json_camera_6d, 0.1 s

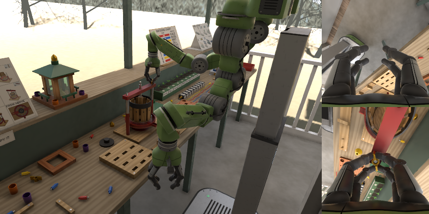R -54 -168 1435, -4 89 45, -98 -12 16, 0, tips 18 -9 147, 18 6 146, -18 10 146, -18 -5 146. L 14 255 777, -4 89 45, -100 0 -10, 32, tips 18 24 146, 18 -24 146, -18 -24 146, -18 24 146. Base. Camera 785, 5 -90 -44
{"right": {"position": [-0.054, -0.168, 1.435], "rotation": [-0.202, 0.431, -0.880, -0.979, -0.124, 0.163], "gripper": 0.000, "thumb": [0.018, -0.009, 0.147], "index": [0.018, 0.006, 0.146], "middle": [-0.018, 0.010, 0.146], "ring": [-0.018, -0.005, 0.146]}, "left": {"position": [0.014, 0.255, 0.777], "rotation": [0.090, 0.449, -0.889, -0.995, 0.004, -0.099], "gripper": 0.032, "thumb": [0.018, 0.024, 0.146], "index": [0.018, -0.024, 0.146], "middle": [-0.018, -0.024, 0.146], "ring": [-0.018, 0.024, 0.146]}, "base": [0.000, 0.000, 0.000]}

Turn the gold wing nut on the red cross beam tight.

{"right": {"position": [-0.055, -0.168, 1.435], "rotation": [-0.376, 0.395, -0.838, -0.925, -0.204, 0.319], "gripper": 0.000, "thumb": [0.018, 0.019, 0.130], "index": [0.018, -0.028, 0.122], "middle": [-0.018, -0.027, 0.120], "ring": [-0.018, 0.027, 0.124]}, "left": {"position": [0.013, 0.255, 0.778], "rotation": [0.090, 0.449, -0.889, -0.995, 0.004, -0.099], "gripper": 0.032, "thumb": [0.018, 0.024, 0.146], "index": [0.018, -0.024, 0.147], "middle": [-0.018, -0.023, 0.146], "ring": [-0.018, 0.023, 0.146]}, "base": [0.000, 0.000, 0.000]}
